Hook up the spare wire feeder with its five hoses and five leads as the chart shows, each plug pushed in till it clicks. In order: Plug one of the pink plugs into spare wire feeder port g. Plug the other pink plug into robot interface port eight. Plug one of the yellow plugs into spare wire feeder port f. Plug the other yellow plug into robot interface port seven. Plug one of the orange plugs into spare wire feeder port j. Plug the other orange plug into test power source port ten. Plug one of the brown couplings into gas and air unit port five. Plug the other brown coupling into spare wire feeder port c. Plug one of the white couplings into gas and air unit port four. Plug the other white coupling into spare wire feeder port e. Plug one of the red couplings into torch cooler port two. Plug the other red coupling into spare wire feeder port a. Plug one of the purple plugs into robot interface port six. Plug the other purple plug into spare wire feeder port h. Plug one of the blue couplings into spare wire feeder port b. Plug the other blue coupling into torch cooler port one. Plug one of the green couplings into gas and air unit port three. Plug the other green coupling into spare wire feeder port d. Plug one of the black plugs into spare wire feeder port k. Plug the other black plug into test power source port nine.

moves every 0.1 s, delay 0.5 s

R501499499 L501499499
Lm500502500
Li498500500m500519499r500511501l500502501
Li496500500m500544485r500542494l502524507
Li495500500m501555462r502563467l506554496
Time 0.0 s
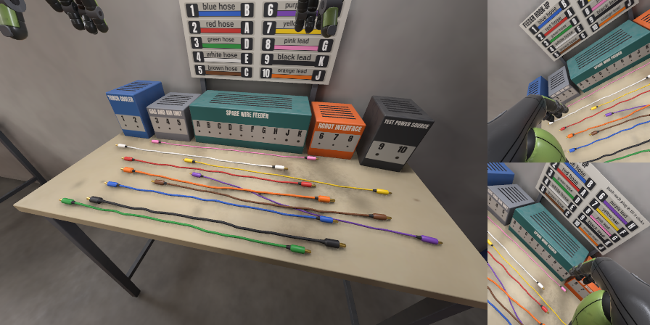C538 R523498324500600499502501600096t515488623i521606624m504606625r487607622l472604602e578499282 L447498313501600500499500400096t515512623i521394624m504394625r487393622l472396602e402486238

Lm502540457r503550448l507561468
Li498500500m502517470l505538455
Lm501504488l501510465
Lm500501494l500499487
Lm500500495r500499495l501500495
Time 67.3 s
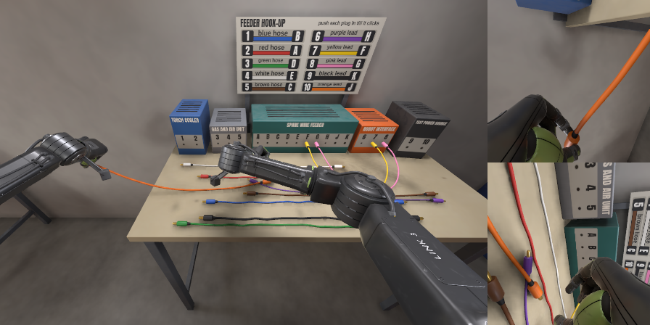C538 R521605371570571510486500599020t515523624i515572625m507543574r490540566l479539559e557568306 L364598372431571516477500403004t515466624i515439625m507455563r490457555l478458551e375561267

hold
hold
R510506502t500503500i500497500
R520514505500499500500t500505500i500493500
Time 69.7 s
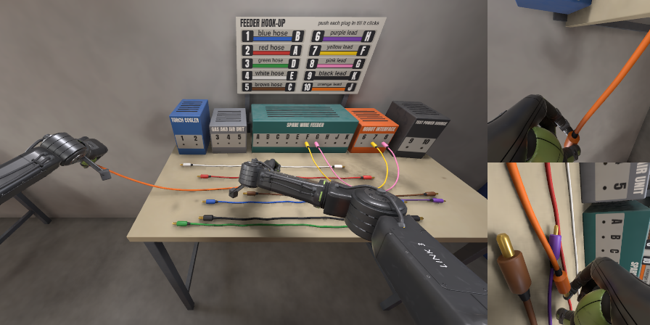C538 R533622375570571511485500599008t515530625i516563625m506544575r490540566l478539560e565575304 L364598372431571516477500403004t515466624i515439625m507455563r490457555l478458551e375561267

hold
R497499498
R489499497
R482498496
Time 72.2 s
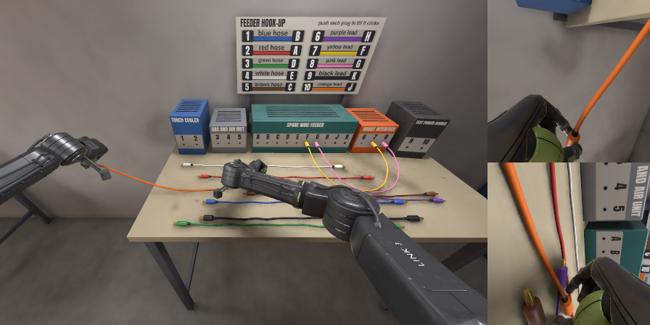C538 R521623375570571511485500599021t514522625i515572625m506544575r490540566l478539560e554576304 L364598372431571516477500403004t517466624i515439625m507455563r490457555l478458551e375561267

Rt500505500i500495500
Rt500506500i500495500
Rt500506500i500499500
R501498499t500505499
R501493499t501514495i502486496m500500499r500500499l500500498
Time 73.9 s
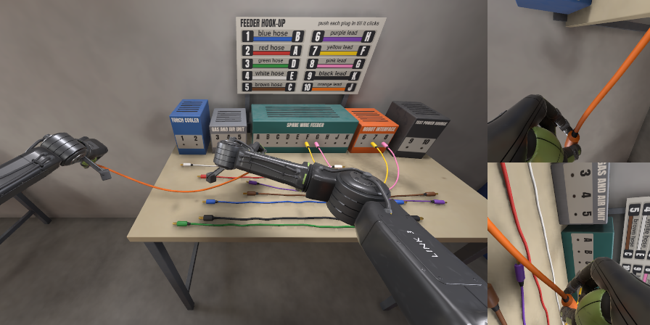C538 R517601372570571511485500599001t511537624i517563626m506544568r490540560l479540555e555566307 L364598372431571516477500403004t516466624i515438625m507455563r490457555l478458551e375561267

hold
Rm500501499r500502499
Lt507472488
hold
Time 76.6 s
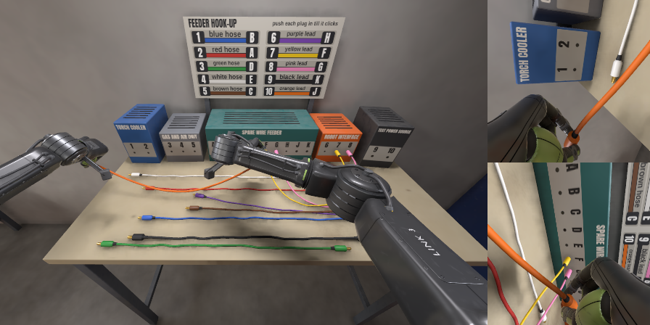C538 R517598371570571511485500599001t510537623i516563626m507545562r490543556l478542551e551564306 L364598372431571516477500403004t514466624i516438625m507455563r490457555l478458551e372561266

B512466500
B509475500
B505484500
R499498498
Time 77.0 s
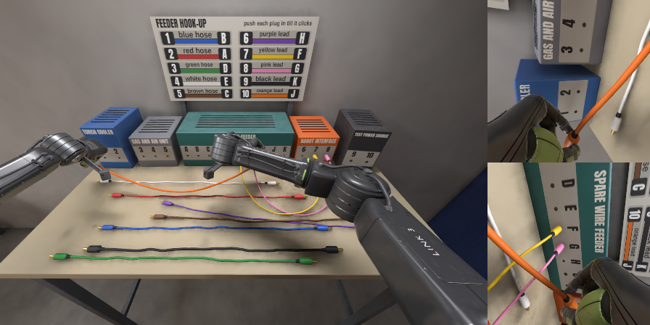C538 R516598371570571511485500599001t510537623i516563626m507545562r490543556l478542551e550564306 L364598372431571516477500403004t514466624i516438625m507455563r490457555l478458551e371561266

hold
hold
Lt502471487
hold
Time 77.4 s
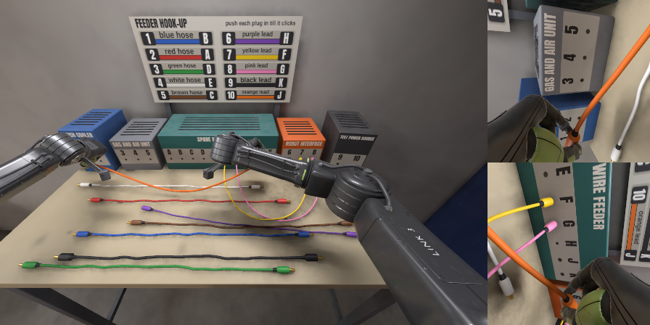C538 R516598371570571511485500599001t510537623i516563626m507545562r490543556l478542551e552564306 L363598372431570516477500403004t517466624i515438625m507455563r490457555l478458551e373561266

hold
hold
hold
hold
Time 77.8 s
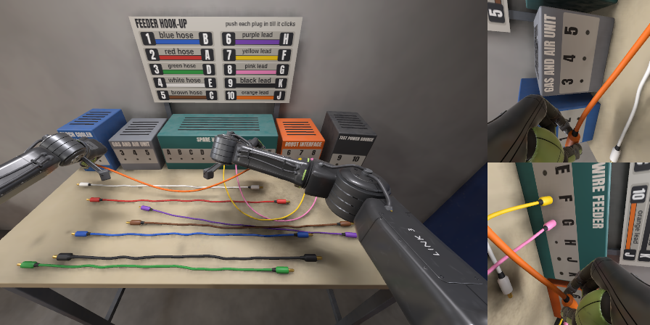C538 R517598371570570511485500599001t510537623i516563626m507545562r490543556l478542551e554564307 L364598372431571516477500403004t518466624i515439625m507455563r490457555l478458551e375561267

hold
hold
L502498499
hold
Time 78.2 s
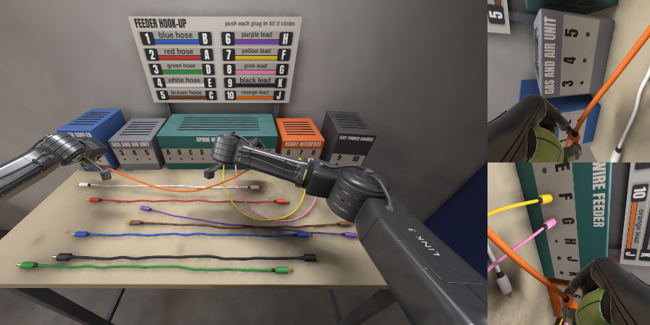C538 R517598371570571511485500599001t510537623i516563626m507545562r490543556l478542551e554564307 L364598372431571516477500403004t517466624i515438625m507455563r490457555l478458551e375561267

hold
hold
Lt501471487
L501497499
R505491495501498500500 L508489496500502500500
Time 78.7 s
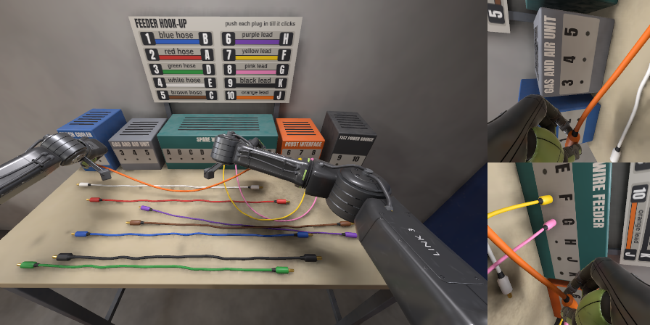C538 R517598371570571511485500599001t510537623i516563626m507545562r490543556l478542551e554564307 L364598372431571516477500403004t517466624i515438625m507455563r490457555l478458551e375561267

R510482491503496500500 L518478493500505500500
R515471487505493500500 L528465489500509500500
R518465484507492500500 L535457486500511500500
R521462483507491499500 L541456485500512500500
R524464483506490499500 L545459486499512500500
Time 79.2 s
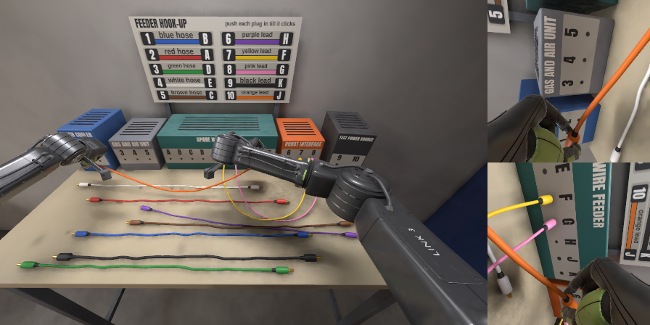C538 R517598371570571511485500599001t510537623i516563626m507545562r490543556l478542551e554564307 L364598372431571516477500403004t516466624i515438625m507455563r490457555l478458551e375561267

R528467483506489499500e544486489 L549467487499513500500
R532471483505488498500e546487485 L554474489499513499500
R537476484504487497500e551489479 L559480490499513499500
R540481484504486497500 L561486490500513500500e508496517
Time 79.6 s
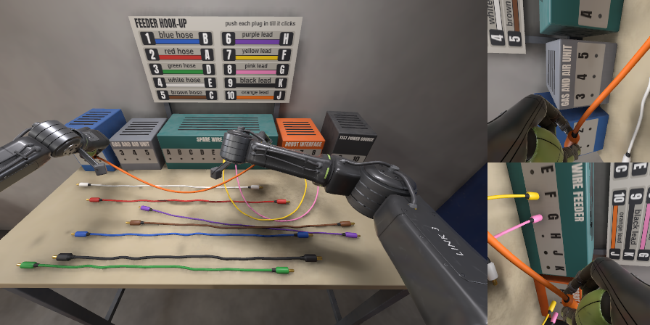C538 R522587367569569522476493597001t510537623i516563626m507545562r490543556l478542551e566561306 L375586369433571524466500406004t515466624i515438625m507455563r490457555l478458551e373557264

R544484484504486497500 L561489490500513500500e511495518
R545486485503486497500 L561489491499512500500e512495521
R545490486502486496500 L561491491499512499500e516495524
R545489486503486496500 L561490491500513499500e517495524
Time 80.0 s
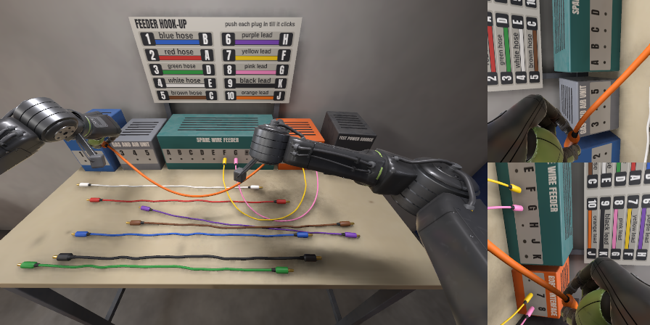C538 R533574361565565540460485590001t510537623i516563626m507545562r490543556l478542551e584556302 L395572364439571536449500414004t515466624i515438625m507455563r490457555l478458551e373554265

R546490486503486496500 L560491491500513500500e519495525
R546488486502486497500 L560490491500513500500
R545489486502486496500 L560490491499513499500
R545490486502485496500 L560490491499513499500
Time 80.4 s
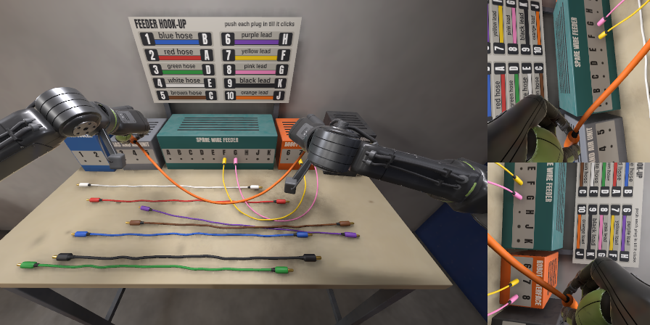C538 R550567355557559556441483579001t509538623i516563626m507545562r490543556l478542551e608553287 L421567361447571546433499426004t515466624i515438625m507455563r490457555l478458551e377552272

R544493488502485497500 L558491492500512500500
R544494490501485497500 L557491492500512500500e532491524
R540503497499485497500 L557491492500513499500e534491522
R535513507497486497500 L557492493500513499500e535491520
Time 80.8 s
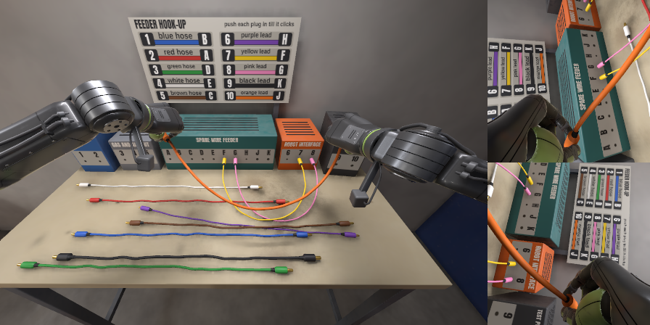C538 R568562350547554569425484564001t509538623i516563626m507545562r490543556l478542551e626553261 L447563358457571555420499440004t515466624i515438625m507455563r490457555l478458551e385550283

R525524515494488497500 L554502500499514499500e536500519
R514529521493490498500 L550514508499514499500e532508516
R507532523492492499500 L537529518500513499500
R504533523491493499500 L523539526500511500500
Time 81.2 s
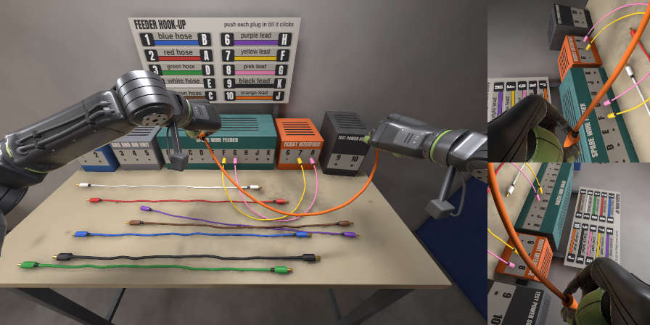C538 R586559345534550580412487546001t509538623i516563626m507545562r490543556l478542551e632552236 L473559355468572562411499455004t515466624i515438625m507455563r490457555l478458551e398547295

R504532522491494498500 L514545529500510500500
R504533522491494498500 L511546530501509499500
R504533522492494499500 L510546530501509499500
R505532523492494499500 L510547531500509499500
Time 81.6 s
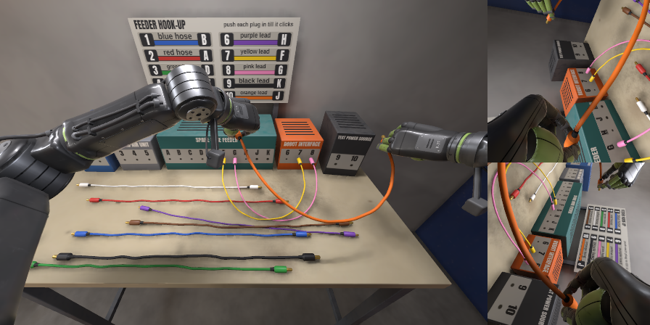C538 R598568351521555581405492530001t509538623i516563626m507545562r490543556l478542551e632552237 L497560356481573566404499474004t515466624i515438625m507455563r490457555l478458551e412546303

R504527519493495499500e488506532 L508540526500508499500
R502520514494496499500 L505530519500506500500
R501510507 L501517511
R499503501499499499500
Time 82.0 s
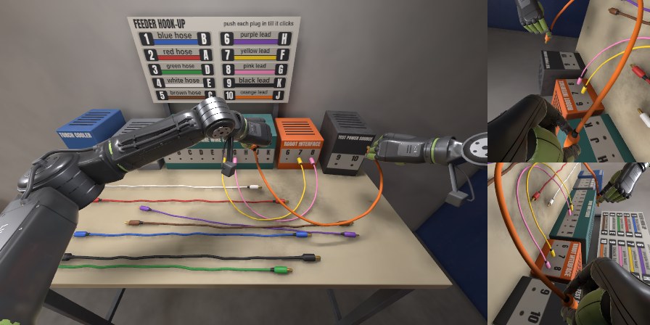C538 R600583360514565575402497522001t509538623i516563626m507545562r490543556l478542551e630555249 L507578367492573568401499488004t515466624i515438625m507455563r490457555l478458551e419557305

L498500499
hold
hold
hold
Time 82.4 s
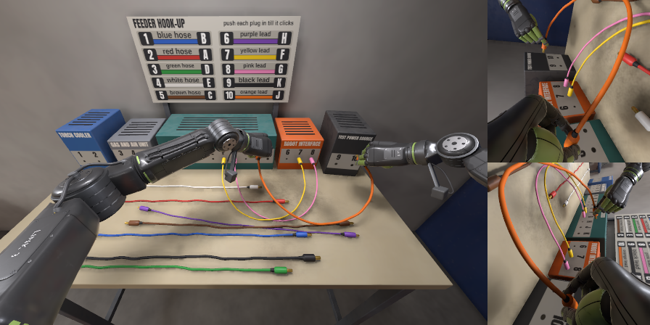C538 R602596369509572568401499514001t509538623i516563626m507545562r490543556l478542551e625558261 L511595378499574568400500499004t515466624i515438625m507455563r490457555l478458551e425565306

hold
R498498500 L498499499
L497499499
hold
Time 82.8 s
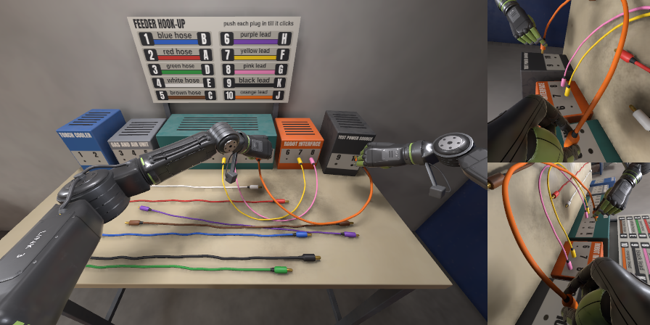C538 R602597369509573568401500513001t509538623i516563626m507545562r490543556l478542551e624559263 L512597380500573568400500500004t515466624i515438625m507455563r490457555l478458551e426566306

hold
hold
hold
hold
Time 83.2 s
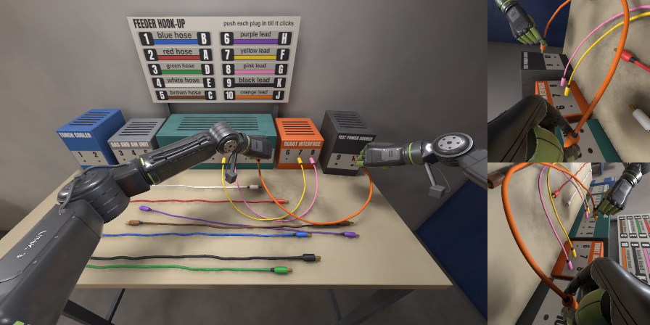C538 R602597370509573568401500513001t509538623i516563626m507545562r490543556l478542551e624559263 L511597380500573568400500500004t515466624i515438625m507455563r490457555l478458551e426566306

R501510500498505500500 L500510502499501500500
R504521501495509501500 L501522506497501500500
R504526503495510501500 L501526508496500500500
R504523505496509500500 L501522508497500500500
R502518506 L499517508
R501512507499502500500 L499512508t505472487i506530485
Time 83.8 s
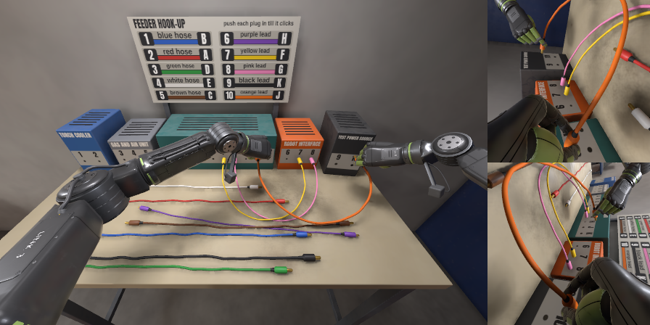C538 R602597370509573568401500514001t509538623i516563626m507545562r490543556l478542551e624559263 L511597380500573568400500500004t515466624i515438625m507455563r490457555l478458551e425566306

R500506505 L499506505
hold
hold
hold
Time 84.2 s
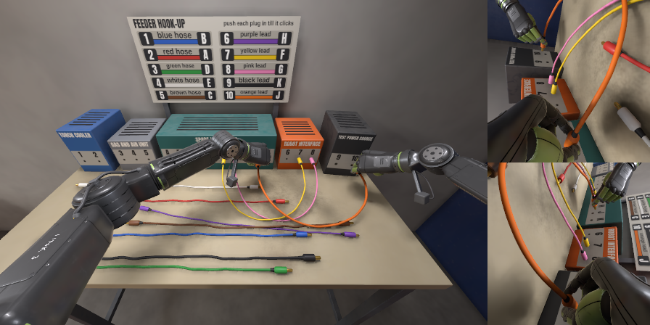C538 R605608372518578560404501527001t509538623i516563626m507545562r490543556l478542551e623561264 L512608384500577564400499501004t515466624i515438625m507455563r490457555l478458551e430570306

hold
hold
R499498498 L499498498
hold
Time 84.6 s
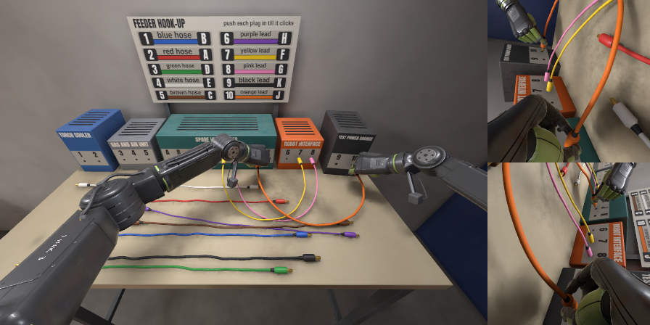C538 R605611374518578560404501528001t509538623i516563626m507545562r490543556l478542551e621563267 L512611386500577564400500501004t516466624i516439625m507455563r490457555l478458551e432572306

hold
hold
R498498499
hold
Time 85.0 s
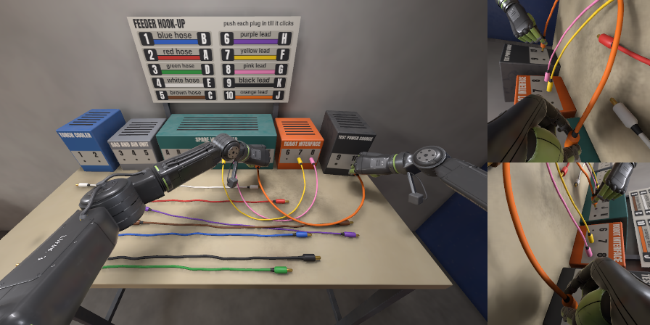C538 R605611374518578560404501528001t509538623i516563626m507545562r490543556l478542551e621563267 L512611386500576564400499501004t516466624i516439625m507455563r490457555l478458551e432572306

L499498500
R498498501501501500500 L499499502500501500500
R498498503502502500500 L499499504501502499500
R499499504 L499499505
R500498505 L499499505
R500498505t510530486 L500498504
